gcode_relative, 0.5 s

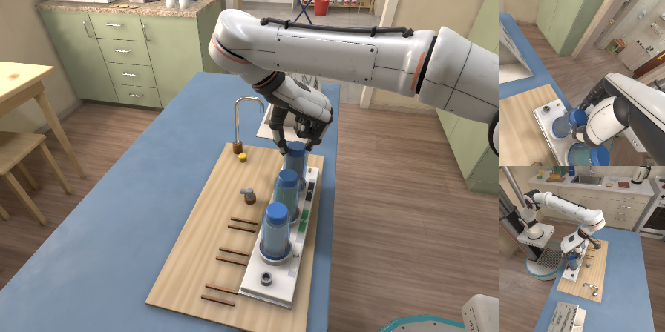R 598 -266 179, 1 0 -100, -87 -49 -1, 22, tips 21 37 176, 21 97 179, 9 64 89, -14 61 79, -31 60 72. Base. Camera 543 294 606, 22 -72 -66, -96 -28 -2

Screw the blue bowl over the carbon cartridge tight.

G91 G1 X-0.3 Y-0.1 Z-0.8 A-0.2 B0.4 C29.7 S31.3
M100 (thumb) 0.0 -6.0 0.1
M100 (index) 0.5 7.4 -0.5
M100 (middle) 0.0 -1.1 8.0
M100 (ring) 1.2 -2.5 6.4
M100 (little) -0.7 -2.0 5.0
